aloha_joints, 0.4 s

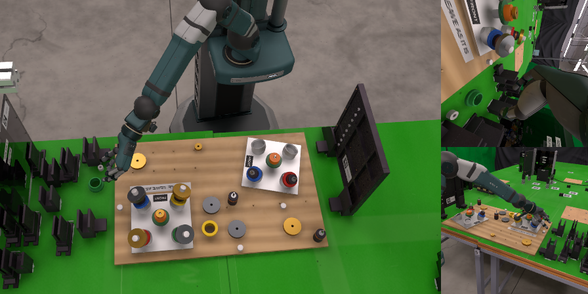R joints 50 27 98 -3 -62, 481 -540 132, -7 -75 -66, 100 -9 0, 34, tips 15 13 124, 15 81 126, 6 44 74. Torso joints 486. Base. Camera 1157 -405 1448, -46 15 -88, 22 97 6
[0.876, 0.477, 1.704, -0.055, -1.084, 0.36, 0.015, 0.013, 0.124, 0.015, 0.081, 0.126, 0.006, 0.044, 0.074, 0.486, 0.000, 0.000, 0.000]

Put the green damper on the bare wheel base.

[0.888, 0.539, 1.705, -0.119, -1.086, 0.38, 0.015, 0.012, 0.124, 0.015, 0.082, 0.126, 0.006, 0.044, 0.074, 0.486, 0.000, 0.000, 0.000]
